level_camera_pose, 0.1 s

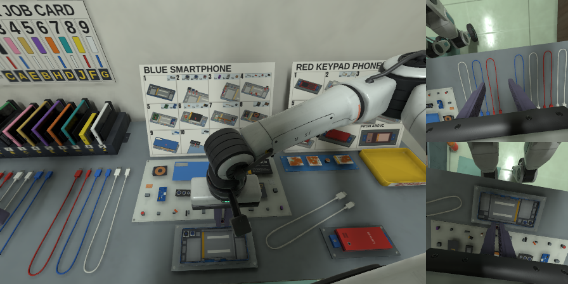R 24 478 185, 0 100 0, -100 0 -5, 9. L -437 356 141, 0 100 0, -100 0 -6, 60. Base. Camera 521, 0 73 69, 100 0 0
R506619296500600500400500495009 L391589285500600500400500494060 B500500500

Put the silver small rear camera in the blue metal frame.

R496620292500600500400500495008
